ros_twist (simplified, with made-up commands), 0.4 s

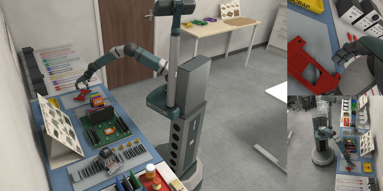R 694 347 59, 3 -6 -100, 84 54 0, 71, tips 15 4 124, 24 89 125, 6 90 125. Base. Camera -748 1117 1064, 58 -59 -57, -72 -70 -1

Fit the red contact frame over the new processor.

twist: {linear: {x: -0.001, y: 0.000, z: -0.082}, angular: {x: 0.00, y: 0.00, z: 0.00}}
gripper: {position: 0.071}
thumb: {thumb_x: 0.000, thumb_y: 0.000, thumb_z: 0.000}
index: {index_x: 0.000, index_y: 0.000, index_z: 0.000}
middle: {middle_x: 0.000, middle_y: 0.000, middle_z: 0.000}
cmd_vel: {linear: {x: 0.000, y: 0.000}, angular: {z: 0.000}}
